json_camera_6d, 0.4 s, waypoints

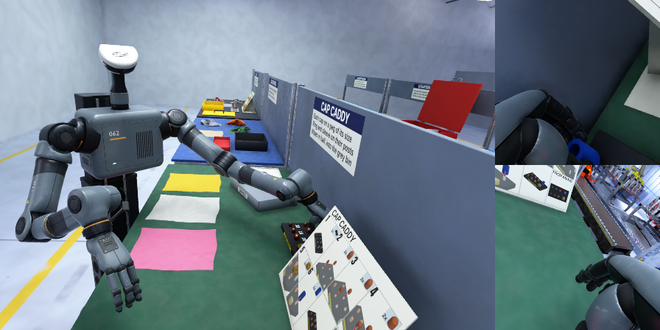R -310 296 719, -6 94 33, 74 27 -62, 96, tips 17 -13 122, 29 106 123, 6 107 125, -18 107 121. L 266 262 1066, -5 94 34, -93 -16 32, 20, tips 18 -26 123, 25 -63 125, 6 -63 125, -14 -43 56. Base. Camera 665, 6 -94 -33
{"right": {"position": [-0.310, 0.296, 0.719], "rotation": [0.671, -0.205, 0.713, 0.739, 0.266, -0.619], "gripper": 0.096, "thumb": [0.017, -0.013, 0.122], "index": [0.029, 0.106, 0.123], "middle": [0.006, 0.107, 0.125], "ring": [-0.018, 0.107, 0.121]}, "left": {"position": [0.266, 0.262, 1.066], "rotation": [-0.358, 0.307, -0.882, -0.933, -0.163, 0.321], "gripper": 0.020, "thumb": [0.018, -0.026, 0.123], "index": [0.025, -0.063, 0.125], "middle": [0.006, -0.063, 0.125], "ring": [-0.014, -0.043, 0.056]}, "base": [0.000, 0.000, 0.000]}

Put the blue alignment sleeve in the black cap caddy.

{"right": {"position": [-0.309, 0.296, 0.719], "rotation": [0.671, -0.205, 0.713, 0.739, 0.266, -0.619], "gripper": 0.096, "thumb": [0.017, -0.013, 0.122], "index": [0.029, 0.106, 0.124], "middle": [0.006, 0.107, 0.125], "ring": [-0.018, 0.107, 0.121]}, "left": {"position": [0.265, 0.269, 1.069], "rotation": [-0.359, 0.300, -0.884, -0.932, -0.165, 0.323], "gripper": 0.006, "thumb": [0.017, -0.036, 0.121], "index": [0.025, -0.060, 0.124], "middle": [0.006, -0.055, 0.122], "ring": [-0.013, -0.041, 0.058]}, "base": [0.000, 0.000, 0.000]}
